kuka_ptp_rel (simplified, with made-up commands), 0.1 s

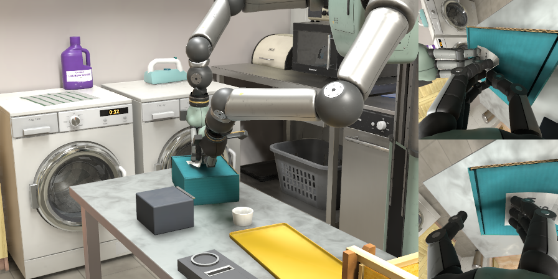R joints 88 18 -118 87 -65 -4 62, 534 -120 101, 4 -8 -100, -13 99 -8, 79, tips 0 -50 145, 23 48 147, 0 47 146, -23 48 146. L joints 37 36 -55 92 -53 -2 35, 517 10 119, 10 -76 -65, -8 64 -76, 0, tips 0 6 144, 23 -1 145, 0 -9 147, -23 -1 145. Torso joints 853. Base. Camera 645 1621 584, -8 -97 -25, -100 9 -1

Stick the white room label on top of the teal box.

R: GRIP(81.1)
L: PTP_REL {A1 0.10, A2 0.07, A3 0.10, A4 0.21, A5 -0.16, A6 -0.03, A7 0.23}
L: SET_index({index_x 0.0, index_y -1.7, index_z 0.0})
